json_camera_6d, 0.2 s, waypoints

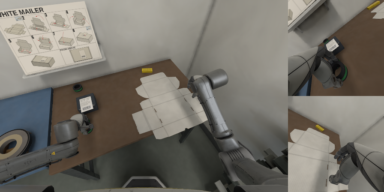R 290 -30 769, 0 62 78, 0 -78 62, 59, tips 13 13 134, 25 88 135, 6 89 135, -11 89 131. L -336 180 732, 0 62 78, 37 73 -58, 59, tips 12 -13 134, 25 -87 135, 6 -89 135, -12 -82 131. Base. Head 0 52. Camera 779, 0 -62 -78
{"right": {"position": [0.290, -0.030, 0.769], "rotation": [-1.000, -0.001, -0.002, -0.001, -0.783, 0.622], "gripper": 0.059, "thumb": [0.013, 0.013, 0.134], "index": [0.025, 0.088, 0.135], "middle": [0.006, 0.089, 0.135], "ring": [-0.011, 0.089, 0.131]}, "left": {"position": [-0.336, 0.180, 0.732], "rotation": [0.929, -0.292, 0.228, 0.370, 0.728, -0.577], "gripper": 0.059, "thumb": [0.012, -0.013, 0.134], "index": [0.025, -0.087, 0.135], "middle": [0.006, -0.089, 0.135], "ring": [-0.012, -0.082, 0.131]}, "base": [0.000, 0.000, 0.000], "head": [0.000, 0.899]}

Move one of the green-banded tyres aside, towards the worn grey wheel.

{"right": {"position": [0.290, -0.030, 0.769], "rotation": [-1.000, -0.001, -0.001, 0.000, -0.784, 0.621], "gripper": 0.059, "thumb": [0.012, 0.013, 0.134], "index": [0.025, 0.088, 0.135], "middle": [0.006, 0.088, 0.135], "ring": [-0.011, 0.089, 0.131]}, "left": {"position": [-0.429, 0.241, 0.710], "rotation": [0.932, -0.287, 0.223, 0.363, 0.727, -0.583], "gripper": 0.044, "thumb": [0.012, -0.042, 0.129], "index": [0.024, -0.070, 0.132], "middle": [0.006, -0.079, 0.133], "ring": [-0.011, -0.080, 0.130]}, "base": [0.000, 0.000, 0.000], "head": [-0.001, 0.899]}
